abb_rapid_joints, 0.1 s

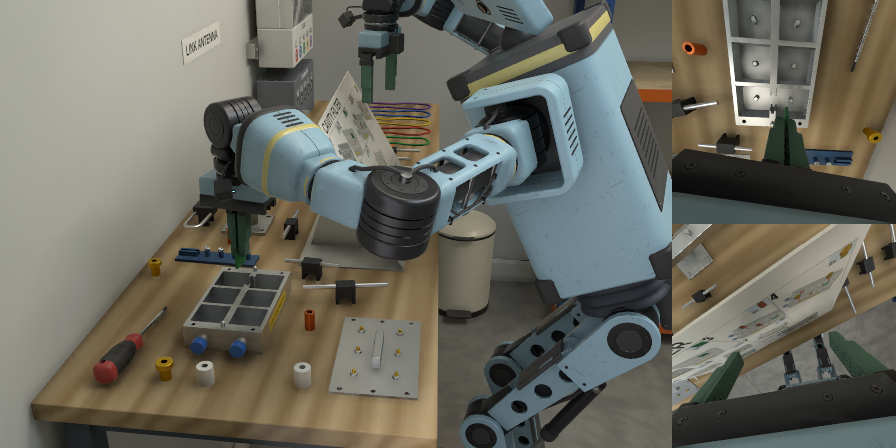R joints 143 4 -79 92 -64 101 -87, 379 52 1134, 0 0 -100, 0 -100 0, 110. L joints 100 83 -60 104 -90 101 -63, 433 503 971, 2 1 -100, 99 11 2, 3. Torso joints 391. Base. Camera -149 1353 1468, 40 -82 -41, -90 -43 -1
T_ROB_R: MoveAbsJ [143.3,4.4,-78.6,92.0,-63.9,101.2,-87.2], vmax, fine, tool0;
T_ROB_R: g_MoveTo 110.0;
T_ROB_L: MoveAbsJ [99.7,82.6,-59.8,103.7,-90.4,101.2,-63.2], vmax, fine, tool0;
T_ROB_L: g_MoveTo 2.7;
Set_torso [390.6];
Set_base [0.0,0.0,0.0];

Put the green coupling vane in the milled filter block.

T_ROB_L: MoveAbsJ [98.0,86.0,-59.9,105.9,-89.2,99.1,-55.1], vmax, fine, tool0;
T_ROB_L: g_MoveTo 0.3;
